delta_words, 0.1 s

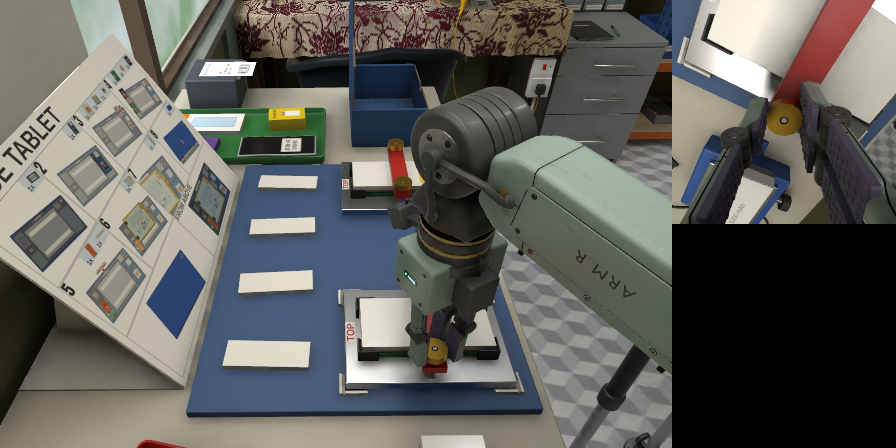R 99 436 323, 0 100 0, 88 0 48, 24. Camera 1333, -1 64 77, 100 1 0

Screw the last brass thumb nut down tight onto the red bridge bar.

R right 2 up 1 away 1 cw 30 close 11
